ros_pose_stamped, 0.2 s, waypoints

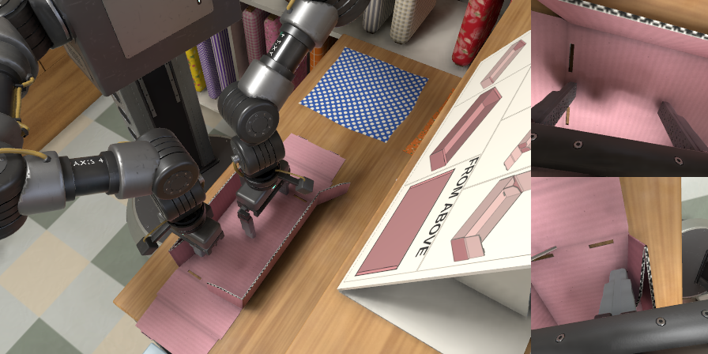R 459 -201 26, 0 0 -100, -96 -29 0, 0. L 472 -45 15, 1 0 -100, 28 -96 0, 110. Base. Camera 908 -316 887, -48 30 -83, 63 78 -8
right_pose: {position: {x: 0.4592, y: -0.2013, z: 0.0263}, orientation: {x: -0.802, y: 0.597, z: -0.001, w: 0.000}}
right_gripper: {position: 0.0000}
left_pose: {position: {x: 0.4724, y: -0.0454, z: 0.0148}, orientation: {x: -0.990, y: -0.142, z: -0.003, w: 0.001}}
left_gripper: {position: 0.1099}
base: {forward: 0.0000, left: 0.0000, turn_left: 0.000}

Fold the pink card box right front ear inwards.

right_pose: {position: {x: 0.4647, y: -0.2037, z: 0.0251}, orientation: {x: -0.802, y: 0.597, z: 0.001, w: 0.000}}
left_pose: {position: {x: 0.4722, y: -0.0459, z: 0.0026}, orientation: {x: -0.990, y: -0.143, z: -0.001, w: 0.000}}
left_gripper: {position: 0.1100}
